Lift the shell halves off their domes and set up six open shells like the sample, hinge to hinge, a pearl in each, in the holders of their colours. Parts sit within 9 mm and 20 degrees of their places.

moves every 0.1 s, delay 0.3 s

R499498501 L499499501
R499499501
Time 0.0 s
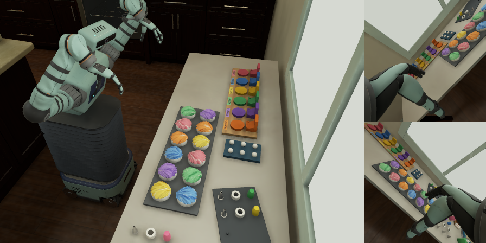C542 R426659474500600500597500474081t513490603i518589604m503590605e359669455 L457663586500600500403500526081t513510603i518411604m503410605e435651660

hold
Re497497499 L499499501e502498501
R499499501 Le502496502
Re493492499 L499499501e501495503
Re493492499 Le501495503
R500499501e491490499 L500500501e501493504
Re490488499 Le501491504
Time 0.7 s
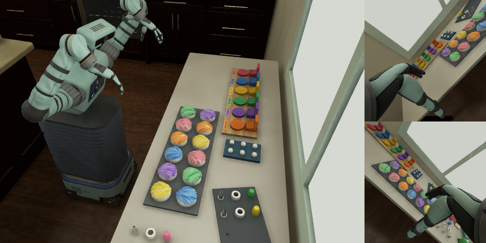C542 R426659474500600500597500474081t513490603i518589604m503590605e358667454 L457663586500600500403500526081t513510603i518411604m503410605e435649660

Re489486499 Le501490504
Re487485500 Le500489504
Re487483500 L499500501e500489504
Re487482500 Le500488504
Re487481500 Le499487504
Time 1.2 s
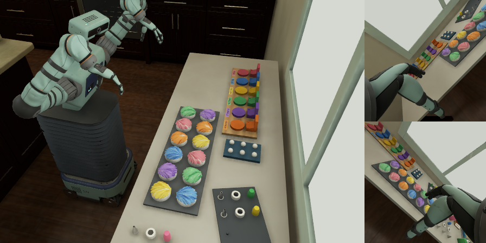C542 R426659474500600500597500474081t513490603i518589604m503590605e352662454 L457663586500600500403500526081t513510603i518411604m503410605e435644663

Re488481501 Le499487504
Re489481501 Le499488503
Re490481501 Le500488503
R499499501e490480501 Le500488502
Re491479501 L499499501e499487502
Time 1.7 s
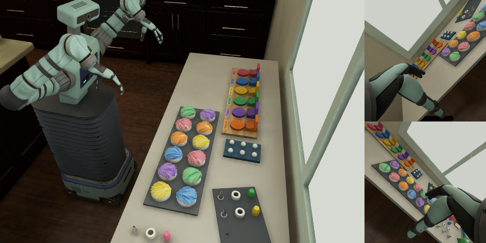C542 R426659474500600500597500475081t513490603i518589604m503590605e344652454 L457663586500600500403500526081t513510603i518411604m503410605e433636665

Re492479501 Le499487502
Re493478501 Le499488502
Re494479501 Le500488501
R499498502e494479501 Le500488501
Re495478501 Le500488501
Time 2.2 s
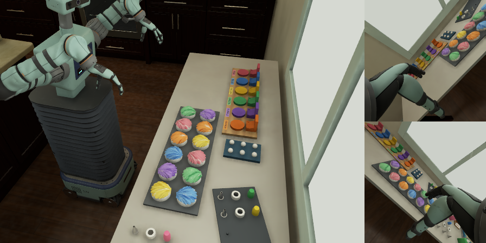C542 R426659474500600500597500474081t513490603i518589604m503590605e338641455 L457663586500600500403500526081t513510603i518411604m503410605e432629667

R499498501e496478501 L499498501e500488501
Re496478501 Le500489500
R499498501e497481501 Le500491500
Re499485501 Le500493500
Re500488500 Le500494500
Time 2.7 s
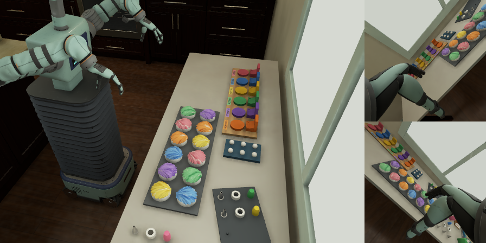C542 R426659474500600500597500474081t513490603i518589604m503590605e334629455 L457663586500600500403500526081t513510603i518411604m503410605e432621667

R499497501e500490500 L499498501e500494500
Re500491500 Le500495500
L498497502
Re501495500 Le500498500
hold
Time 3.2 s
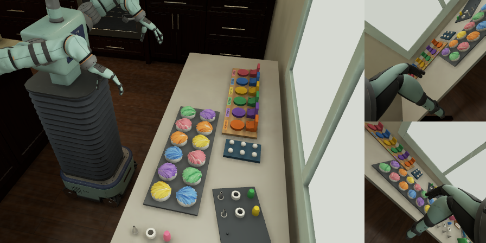C542 R426659474500600500597500474081t513490603i518589604m503590605e333620456 L457663586500600500403500526081t513510603i518411604m503410605e432617667

hold
hold
hold
hold
L499498501t500501500i500499500
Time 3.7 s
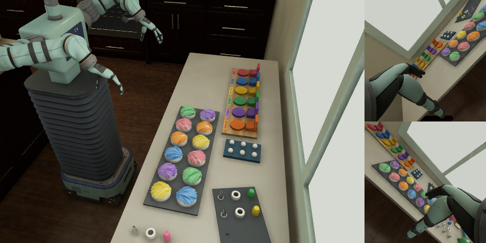C542 R426659474500600500597500475081t513490603i518589604m503590605e333618456 L457663586500600500403500526081t513510603i518411604m503410605e432616667

Lt500505498i500494497m500497498
Lt498512493i500486492m500490494
Lt499516490i500481488m500483490
Lt500515488i500484488m500483488
Lt500510491i500489491
Li500494494m500494495
Lt501502498i500497497
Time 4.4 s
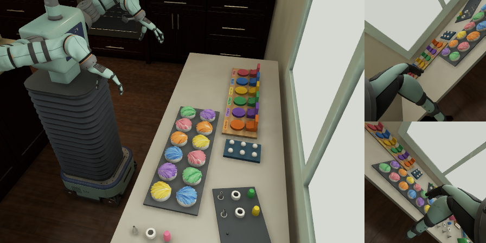C542 R426659474500600500597500475081t513490603i518589604m503590605e333618456 L457663586500600500403500526081t511521598i518401600m503401600e432616667

Lt501501499i500499498
Rt500499500i500501500
Rt500495498i500506497m500503498
Rt498488493i500514492m500510494
Rt500484490i500518489m500515491
Rt500484488i500517487m500515490
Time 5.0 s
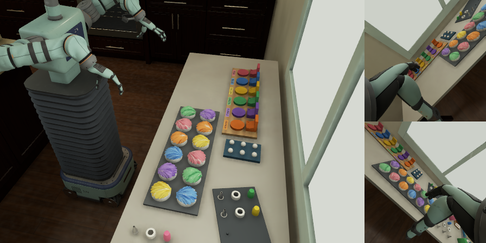C542 R426659474500600500597500475081t513489603i518589604m503590605e333618456 L457663586500600500403500526081t513531589i518390590m503389591e432616667

Rm500511492
Ri500506493m500507494
hold
Rt501499499i500501499m500502498
B502499500
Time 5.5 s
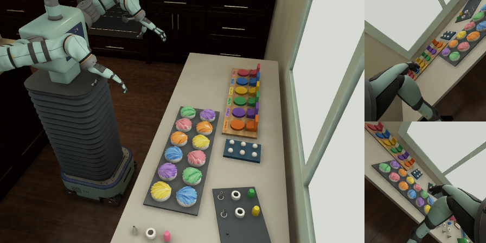C542 R426659474500600500597500475081t512471591i518607593m503607594e333618456 L457663586500600500403500526081t513531589i518390590m503389591e432616667

B508497501
B518494501
B528491502
B537488503
B545485503
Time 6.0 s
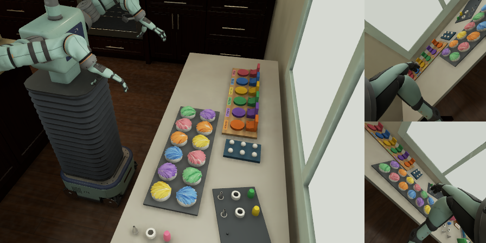C542 R426659474500600500597500475081t513469589i518610590m503611591e334618455 L457663586500600500403500525081t513531589i518390590m503389591e433616667

B552483504
B557482504
B560481504
B561480505
B561480505
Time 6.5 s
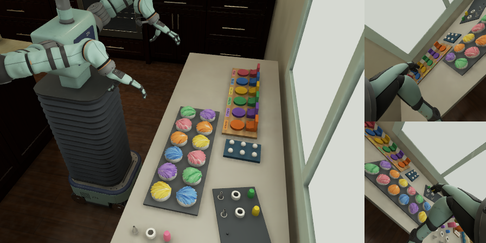C542 R448659462500600500597500476081t513469589i518610590m503611591e355618442 L477663574500600500403500524081t513531589i518390590m503389591e452616655

B560480505
B557481504
B553483504
B546485503
B538488503
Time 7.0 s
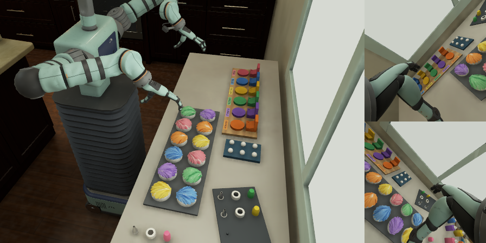C542 R480659444500600500597500477081t513469589i518610590m503611591e387618423 L508663557500600500403500523081t513531589i518390590m503389591e480616638

B529491502
B520493501
B510496501
hold
hold
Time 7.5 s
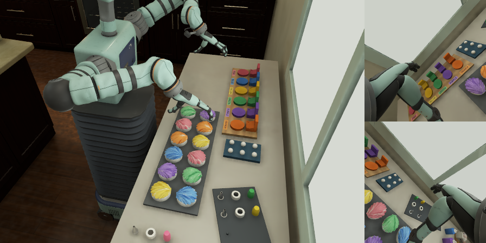C542 R504660432500600500598500479081t513469589i518610590m503611591e410619410 L530663546499600500402499521081t513531589i518390590m503389591e500615627

hold
hold
hold
hold
hold
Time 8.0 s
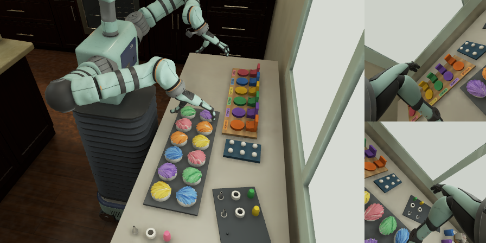C542 R504659432500600500598500479081t513469589i518610590m503611591e413618409 L530663545500600500402500521081t513531589i518390590m503389591e503616625

hold
hold
hold
R500499502
R503501503498498500500
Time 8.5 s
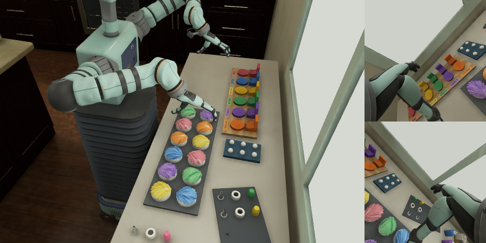C542 R506659431500600500598500479081t513469589i518610590m503611591e413618409 L532663545500600500402500521081t513531589i518390590m503389591e503616625

R507504507496495500500
R510507512494493500500e517501500
R514512519493490500500e523504499
R517517525493486499500e528508499
R519522531494483498500e531513499
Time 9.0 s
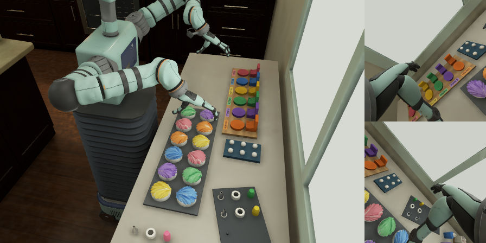C542 R507660432500600497598500482081t513469589i518610590m503611591e415618409 L531663545500600500402500521081t513531589i518390590m503389591e503616625

R519527538496482498500e534521499
R517529543498481496500e534530499
R514530546501481495500e532541499
R510529546505482494500e525547499 Le501501500
R506526543508485493500e519552501
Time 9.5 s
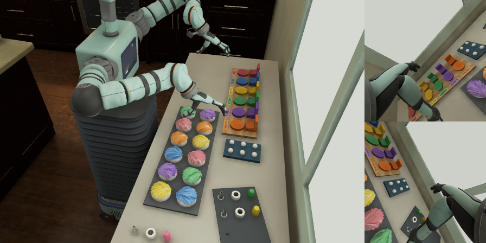C542 R517672447504599486599498510081t513469589i518610590m503611591e431624409 L531663545500600500402500521081t513531589i518390590m503389591e503616625

R503521537510489492500e511555502
R501516529511492491500e502556503
R500511520511495491500e495551504
R500508512510499492500e491545505
R499506506508501494500e491538506
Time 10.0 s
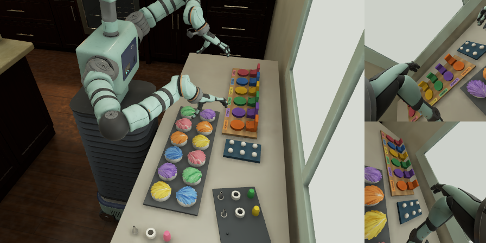C542 R524687471518598499591484538081t513469589i518610590m503611591e443650409 L531663545500600500402500521081t513531589i518390590m503389591e503616625

R499504503506501495500e491528505
R499502501504501497500e494518503
hold
hold
R499499501
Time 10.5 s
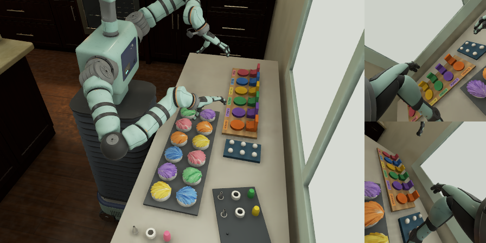C542 R524692477531594516586465536081t513469589i518610590m503611591e439672411 L531663545500600500402500521081t513531589i518390590m503389591e503616625

hold
hold
hold
hold
R499497501
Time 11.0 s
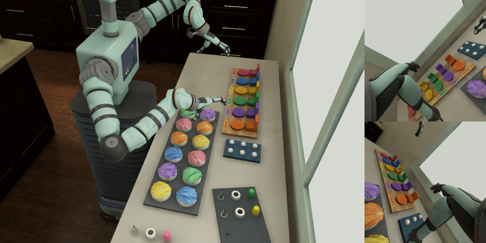C542 R524692477532593517586464535081t513469589i518610590m503611591e438674411 L531663545500600500402500521081t513531589i518390590m503389591e503616625

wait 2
R498498501
hold
Rt500503502i500497502m500497502 Lt500498503i500503503m500503503
Rt500508507i500492507m500492507 L499497501t500492507i500508507m500509507
R498499500t500511509i500489509m500488509 L499495500499501500500t500489509i500512509m500513509
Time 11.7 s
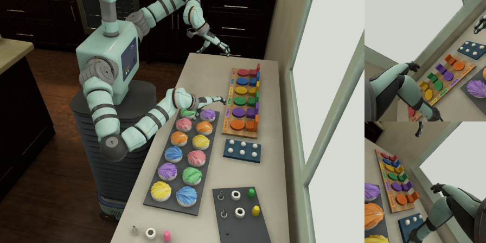C542 R524692478532593517586464535081t513469589i518610590m503611591e438674411 L531663545500600500402500521081t513531589i518390590m503389591e503616625

R492502497499500501500t500510507i500488508m500488508 L501492497496505500500t500490507i500513509m500513509
R484506493498499502500t500507504i500490506m500489507 L503491493491509501500i500513508m500513507
R474511488497498504500m500495503 L506498487486515501500t500496502i500512506m500512505
R467516483496497506500t500504502i500496502m500496502 L509507483482520501500t500496502i500513505m500512503
R465518482496497506500t500505503i500497502 L510513482480521501500t500495503i500511502m500511501
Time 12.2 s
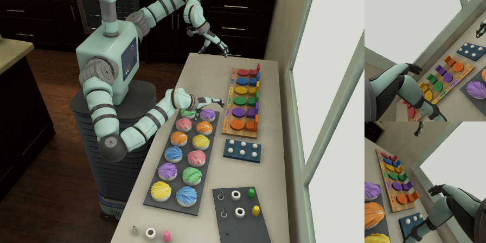C542 R523693477531594516587465536081t513478597i518600598m503600599e437673411 L532661544500600498403500525081t512521597i518401598m503401600e503617626

R466519483496497506500t499500500i500498501m500498501 L510516481479521502500t500493504i500508501m500511500
R467519484495497507500t500497498i500497501m500498501 L510517481480520502500t500493503i500510500m500512500
R469518484495497506500t500497498i500499500m500500501 L509517482481519501500t500490503i500512500m500512500
R471518485496497505500t500501500m500501500 L509516482483518501500t500489502i500512500m500512500
R473519487497497505500t500504502i500500501m500500499 L509516482484516501500t500488501i500512500m500510500
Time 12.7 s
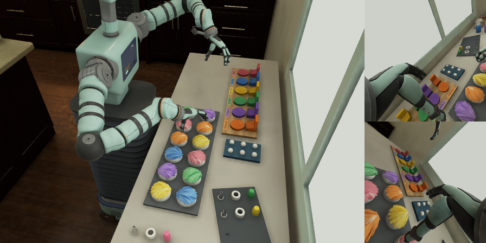C542 R506702468522597511587476542081t513485601i518592602m503593603e420665405 L536665533490594467417510555081t513514602i518419605m503419605e504634633

R475520488497498505500i500501500m501500500 L508516482485514500500t500488500i500505500m500505500
R478521489497499504500t500502501m500499501 L507514482487512500500t500489500i500504500m500504500
R485518493498499503500m500500501 L505510485491509500500t500490500i500502500m500502500
R492514497499499502500 L502506489496505500500t500494500i500501500m500500501
R496508500 L500502494t500497500i500504500m500502500
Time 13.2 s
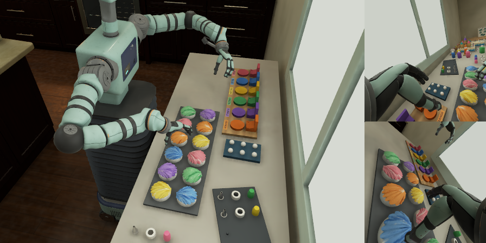C542 R490713460512599505587487548081t513486601i518592603m504592603e408655403 L541675522473580446438529573050t513498605i518435605m503435605e507656629

R498503500 L499500498i500501500m500501500
Lt500495500
Li500501500m500501500
Lt500498500i500499500m500499500
Lt500498500
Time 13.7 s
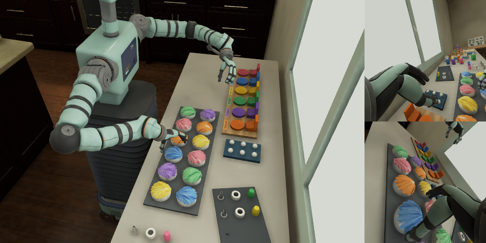C542 R486721457509600503587491549081t513486601i518592603m504592604e406656404 L543678516467575442445534576038t513489605i518439605m503438605e509665622

Lm500499500
L499498501499500500500
R499500501
R499504501
R499511501499500499500
R499517501 L499499501
R499519501
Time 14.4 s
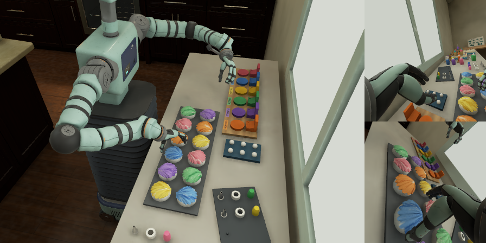C542 R486721457509600503587491549081t513486601i518592603m504592604e406656404 L543678516467574442445535576034t513484605i518437605m503437605e509665623

R499517501
R499512501
R499506501
R499502501
hold
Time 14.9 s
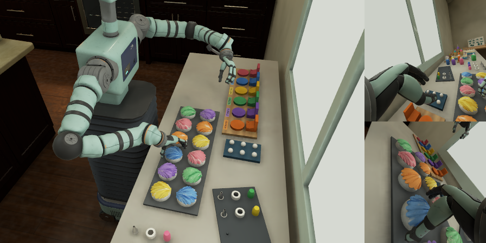C542 R486730457509600503587491549081t513486601i518592603m504592604e405665405 L543678517467574442445535576034t513484605i518437605m503437605e509665623

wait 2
Rt500503502i500495502m500494501
R499499500t500509503i500490503m500488501
Rt500510503i500490502m500488501
R499499501t500509502i500492501m500489500
Ri500494500m500495500
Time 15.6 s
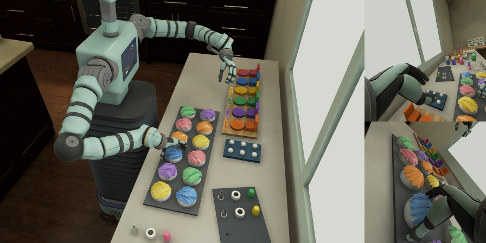C542 R486732458509600503587491549081t513487601i518591603m504591604e405667405 L543678517467574442445535576034t513484605i518437605m503437605e509665623

Rt500497500i500493500m500495500
Rt500502501i500492500m500495500
Ri500494501
hold
hold
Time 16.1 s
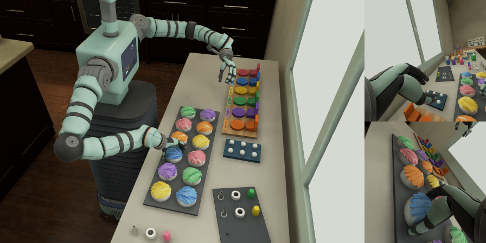C542 R486733457509600503587491549074t513493604i518580605m504579605e405667405 L543678517467574442445535576034t513484605i518437605m503437605e509665623

R499497501
R500494501
R501485502501500500500
R503476505504501502500
R510469511510503507500
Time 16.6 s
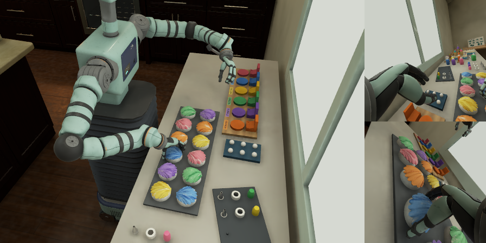C542 R486732458509600503587491549073t513491604i518578605m504577605e405667405 L543678517467574442445535576034t513484605i518437605m503437605e509665623

R517467518516506511500e524494499
R522470523520508514500e527506501
R524473526523508515500
R525477527524508515500
R525480527525509516500
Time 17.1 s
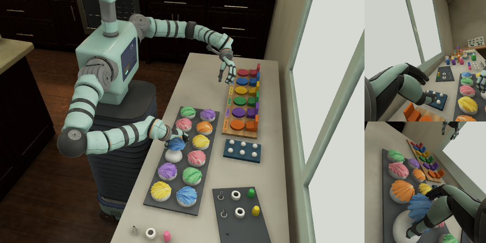C542 R490720462500599517590492543073t513491604i518578605m504577605e411660404 L543678517467574442445535576034t513484605i518437605m503437605e509665623

R525481528525509517500
R525483529525509516500
R525485529525510516500
R525485529525510517500
R525486529525509517500
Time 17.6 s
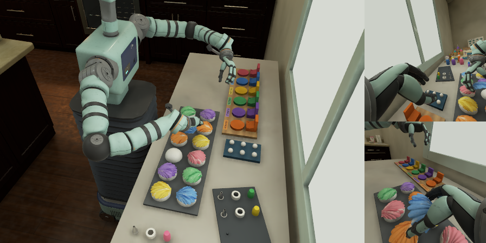C542 R503708477480580556596504528073t513491604i518577605m504577605e428669407 L543678517467574442445535576034t513484605i518437605m503437605e508665623

R524488529525510516500
R523488530525510517500
R523488530525510517500
R522490529524510515500
R520491527522509514500
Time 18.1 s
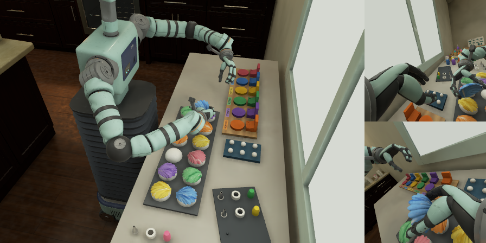C542 R519698495474530592595527518073t513491604i518577605m504577605e442680416 L543678517467574442445535576034t513484605i518437605m503437605e508665623

R516492522518507512500
R511494517513506509500
R506496510508504505500
R502498504503502502500
hold
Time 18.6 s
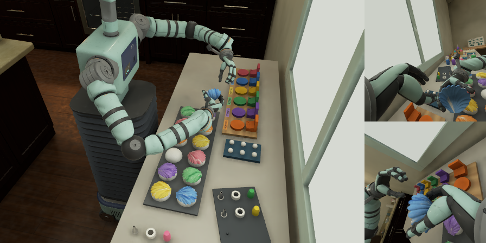C542 R531692509486485598587545519073t513491604i518577605m504577605e451692428 L543678517467574442445535576034t513484605i518437605m503437605e508665623

R499498500
hold
hold
hold
hold
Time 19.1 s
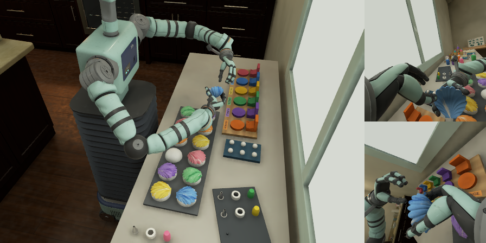C542 R534691513492475596585549520073t513491604i518577605m504577605e452693430 L543678517467574442445535576034t513484605i518437605m503437605e508665623

L498497500
hold
L498497501
L498498501
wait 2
L496502498499500499500t500494500i500505500m500505500
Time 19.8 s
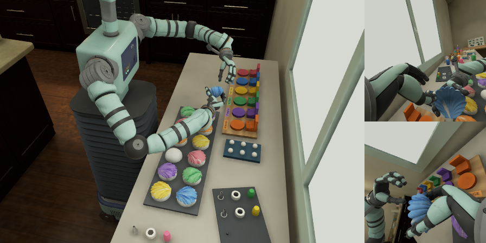C542 R534691513492475596585549520073t513491604i518577605m504577605e452693430 L543677517467574442445535576034t513484605i518437605m503437605e508665623

L493506495497501498500
L491510492496502497500t500494500i500505500m500505500
L489512490496502497500t500495500i500505500m500505500
L491509491497501498500t500495500i500505500m500505500
L495505495t500495500i500505500m500505500
Lt500495500i500505500m500505500
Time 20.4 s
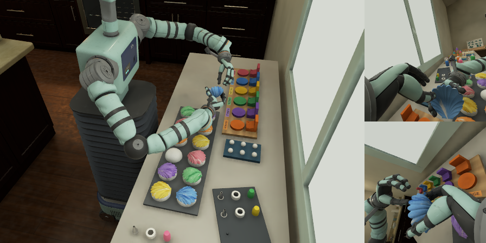C542 R534691513492475596585549520073t513491604i518577605m504577605e452693430 L540681515468573440447539575024t513479605i518442605m504442605e508669622

Lt500495500i500505500m500505500
Lt500495500i500505500m500505500
Lt500495500i500506500m500505500
Lt500494500i500506500m500506500
Lt500494500i500506500m500506500
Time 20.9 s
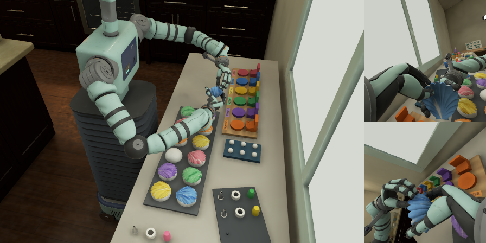C542 R534691513492475596585549520073t513491604i518577605m504577605e452693430 L538684512469572438448542574010t513472605i518449606m504449605e507672621

Lt500496499i500503499m500501499
Lt500495497i500503498m500501498
Rt501504501i500497500m500498500
Rt500501500i500499500m500499500
R499499499t500499500i500501500m500501500
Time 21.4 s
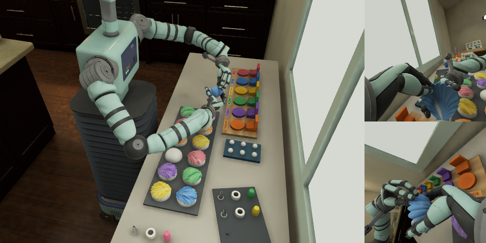C542 R534691513492475596585549520073t512491604i518577605m503577605e452693430 L538684512469572438448542574001t513468606i518454606m503454607e507672621

Rt500499500i500501500m500502500
Rt500498500i500502500m500503500
R498499499t500498499i500503500m500503500
R499500496t500496498i500507500m500507500 L499498503
R499501487498499499500t500493496i500512497m500513498 L500498509501503498500
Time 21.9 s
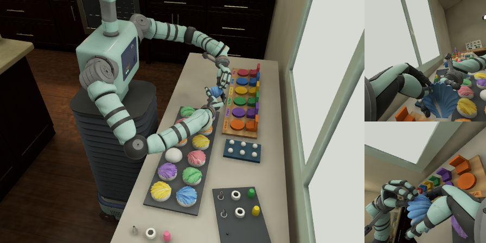C542 R534691513492475596585549520076t513490603i518579605m503578605e452693430 L538684512469572438448542574001t513468604i518454605m503453605e507672621

R497503478494498497500t500496497 L502500516504506496500
R494505470487497493500t500499500 L508503526508512492500
R492505465481495490500t501502501m500503500 L513505536512518488500
R491504466479494489500 L515506539514520487500
R490504470478494488500t500502501 L515508539514521487500
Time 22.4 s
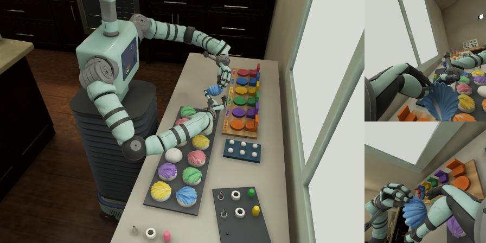C542 R533692507490479597586548519081t513484600i518590603m503590604e450693428 L539684516469575441453541578001t513468604i518454605m503453605e506672623

R489504472476494488500 L515509538515522486500
R489504473476494488500 L516509538515523485500
R488504474476493488500 L516510539516523485500
R488504475476493488500 L516512539516523485500
R488505476476494488500 L516512539516523485500
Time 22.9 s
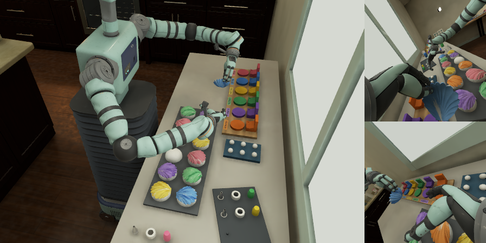C542 R528697489481523595593535510081t513486602i518592602m503593604e445681418 L548690538473593473495526596001t513468604i518454605m503453605e509666622

R487506477476494488500 L515513540517523485500t501496499
R486506477476493488500 L515513540517523485500
R486507477475493488500 L516515540516522485500
R487508478475494488500 L516516539516522485500
R487509479476494488500 L515517540517523485500e498501505
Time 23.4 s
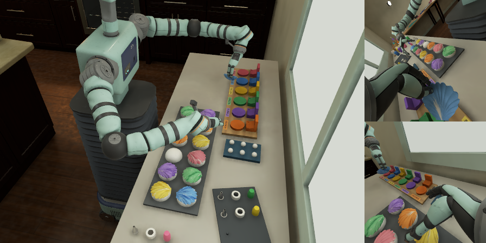C542 R522703474481567572598517510081t513486602i518592602m503593604e439670410 L558697560497600508541494591001t513468604i518454605m503453605e512659617

R487511480476494488500 L515520540516523484500e497505509
R487513480477494488500 L515522539515522485500
R488516482479494489500 L513525536514520486500
R489520485481495491500 L511529531513518488500
R493519491488497495500 L507525520509511492500
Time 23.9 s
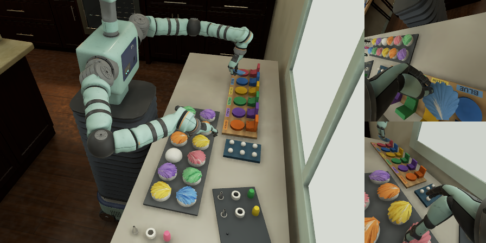C542 R515709460494595530598500518081t513486602i518592602m503593604e430663406 L569707582533590529567456559001t513468604i518454605m503453605e511660620

R497515496495499498500 L503519508504505496500
R499509499 L501511502
R499503500 L499504500
hold
hold
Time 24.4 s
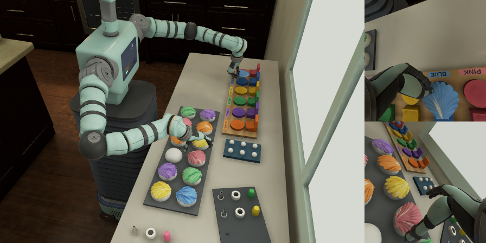C542 R511720452507600503596493526081t513486602i518592602m503593604e424666405 L575721596556576532570436531001t513468604i518454605m503453605e507668624

hold
R499499500 L499499501
hold
R499502500 L499501501
R499507501 L499503501500500499500
